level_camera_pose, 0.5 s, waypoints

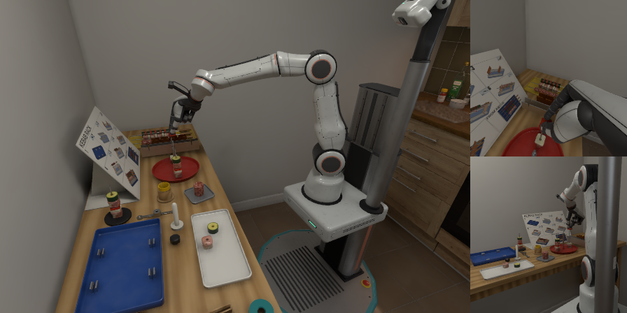R -280 449 1059, -40 90 -15, -33 0 94, 0, tips 21 54 177, 22 82 178, 10 63 94, -14 59 84, -31 58 76. Base. Camera 1481, 0 48 87, 100 0 0
R430612515460590485467500594000t500500500i500500500m500500500r500500500l500500500 B500500500

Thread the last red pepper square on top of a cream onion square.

R430624514459590485466500594000t501505498i501495498m500500501l501500500
